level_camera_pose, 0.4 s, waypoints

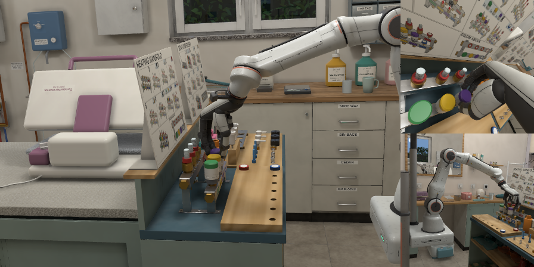R 29 430 1447, 0 100 2, -59 -1 81, 37, tips 22 37 177, 35 94 178, 8 95 178, -14 61 79, -31 60 72. Base. Camera 1435, -1 25 97, 100 5 0
R507608612500600502441499581037t500500500i500500500m500500500r500500500l500500500 B500500500

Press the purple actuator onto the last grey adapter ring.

R512601619500600502446498584042t500497499i500503499m500503499r500499503l501499504
